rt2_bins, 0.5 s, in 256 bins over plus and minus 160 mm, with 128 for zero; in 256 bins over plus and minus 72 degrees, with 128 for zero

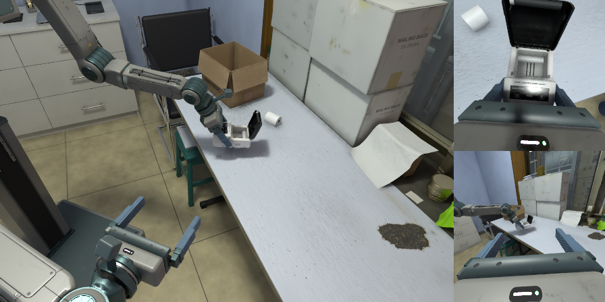R 698 -132 296, 1 100 -8, 100 -1 1, 110. L 611 384 76, 47 20 -86, 40 -92 0, 88. Camera 933 -411 762, -28 69 -66, 93 38 0

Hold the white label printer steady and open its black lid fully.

0 128 128 128 128 128 128 0 125 140 92 130 123 137 75
